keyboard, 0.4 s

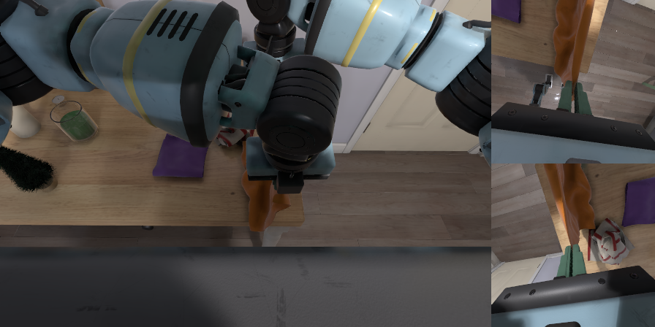R 59 371 395, 7 100 -2, -100 7 0, 2. L 64 373 191, 6 99 13, 100 -6 -1, 7. Base. Head 0 58. Camera 1337, 0 85 53, 100 0 0

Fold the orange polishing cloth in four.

R> d26 f26 l1 x2 L> d26 f26 l2 x1
